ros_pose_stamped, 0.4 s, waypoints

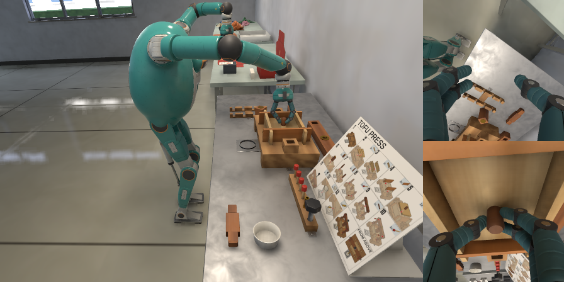R 553 -322 873, 3 -30 -95, 100 -2 3, 14, tips 0 -16 144, 12 17 146, -12 14 145. L 310 332 1068, 0 0 -100, 86 51 0, 60, tips 0 39 146, 12 -38 147, -12 -38 147. Base. Camera 290 -1419 1418, -6 86 -51, 100 4 -5
right_pose: {position: {x: 0.5531, y: -0.3218, z: 0.8727}, orientation: {x: 0.706, y: 0.691, z: -0.098, w: 0.119}}
right_gripper: {position: 0.0139}
right_thumb: {thumb_x: 0.0000, thumb_y: -0.0156, thumb_z: 0.1441}
right_index: {index_x: 0.0115, index_y: 0.0165, index_z: 0.1460}
right_middle: {middle_x: -0.0115, middle_y: 0.0144, middle_z: 0.1454}
left_pose: {position: {x: 0.3097, y: 0.3324, z: 1.0676}, orientation: {x: -0.494, y: -0.869, z: 0.001, w: 0.000}}
left_gripper: {position: 0.0603}
left_thumb: {thumb_x: 0.0000, thumb_y: 0.0391, thumb_z: 0.1458}
left_index: {index_x: 0.0115, index_y: -0.0383, index_z: 0.1465}
left_middle: {middle_x: -0.0115, middle_y: -0.0382, middle_z: 0.1470}
base: {forward: 0.0000, left: 0.0000, turn_left: 0.000}

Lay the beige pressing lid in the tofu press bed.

right_pose: {position: {x: 0.5532, y: -0.3220, z: 0.8637}, orientation: {x: 0.706, y: 0.691, z: -0.098, w: 0.119}}
right_gripper: {position: 0.0000}
right_thumb: {thumb_x: 0.0000, thumb_y: 0.0039, thumb_z: 0.1351}
right_index: {index_x: 0.0115, index_y: -0.0016, index_z: 0.1389}
right_middle: {middle_x: -0.0115, middle_y: 0.0001, middle_z: 0.1395}
left_pose: {position: {x: 0.3096, y: 0.3325, z: 1.0673}, orientation: {x: -0.494, y: -0.869, z: 0.001, w: 0.000}}
left_gripper: {position: 0.0606}
left_thumb: {thumb_x: 0.0000, thumb_y: 0.0390, thumb_z: 0.1458}
left_index: {index_x: 0.0115, index_y: -0.0375, index_z: 0.1472}
left_middle: {middle_x: -0.0115, middle_y: -0.0377, middle_z: 0.1471}
